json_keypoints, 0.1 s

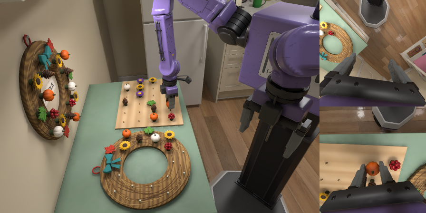R 192 -458 55, 0 -1 -100, 45 89 -1, 38. L 383 53 361, 0 0 -100, 0 100 0, 94. Base. Camera 769 146 738, -49 -59 -64, -74 67 -5
{"right": {"points": [192.9, -457.7, 175.4, 179.5, -484.1, 55.6, 205.5, -432.6, 55.2]}, "left": {"points": [383.2, 53.3, 481.4, 383.1, 110.4, 361.5, 383.3, -3.6, 361.4]}, "base": [0.0, 0.0, 0.000]}

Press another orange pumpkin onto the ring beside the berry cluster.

{"right": {"points": [212.5, -446.7, 224.7, 207.4, -456.2, 104.8, 216.5, -438.4, 104.7]}, "left": {"points": [382.7, 54.7, 481.5, 382.6, 111.6, 361.5, 382.8, -2.4, 361.6]}, "base": [0.0, 0.1, 0.000]}
